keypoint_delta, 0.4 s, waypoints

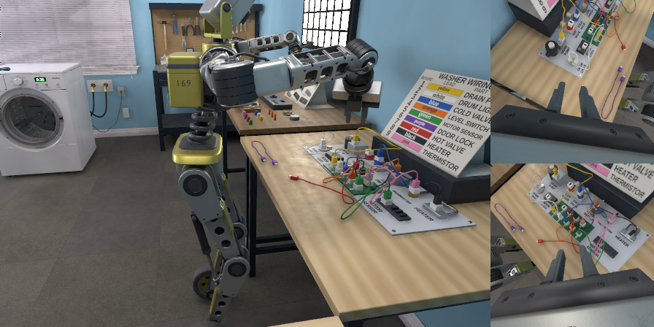R 298 241 890, 23 81 53, 92 0 -40, 28. L 267 244 1529, 27 81 -51, -88 0 -47, 28. Base. Camera 515, 0 39 92, 100 0 0

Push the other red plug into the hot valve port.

R500500499500500500500499500 L500500500 B504501593
